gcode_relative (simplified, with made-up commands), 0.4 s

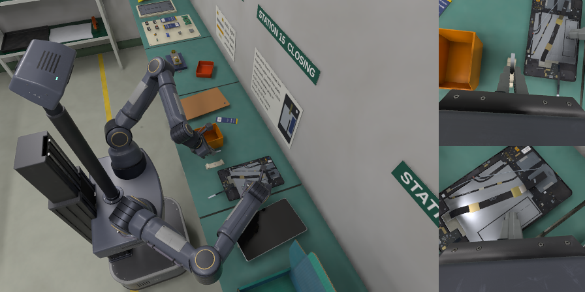R 595 -162 820, 31 52 -80, 86 -52 0, 0. L 440 12 914, 54 4 -84, 7 -100 0, 7. Base. Camera 248 -677 1897, 19 58 -80, 95 -32 -1

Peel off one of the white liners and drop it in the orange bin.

T1 G91 G1 X0.1 Y0.4 Z0.0 A0.0 B0.0 C0.0 S0.1
T2 G91 G1 X7.8 Y93.6 Z-2.7 A-0.2 B0.0 C-1.4 S7.7
